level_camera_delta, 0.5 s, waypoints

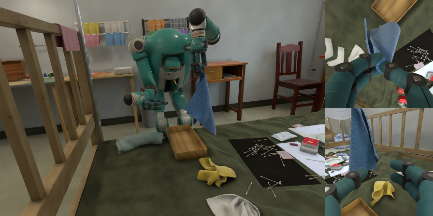R -21 284 893, 81 1 -58, -58 -1 -81, 35, tips 0 -27 145, 12 25 147, -12 26 146. L 165 125 838, 3 99 -14, 69 8 72, 0, tips 0 5 145, 12 -2 146, -12 -1 147. Base. Camera 597, -2 32 95, 100 6 0

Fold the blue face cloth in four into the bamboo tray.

R500500500500500500499t500500500i500500500m500500500 L504500502501459506500t500473482i500522487m500525485
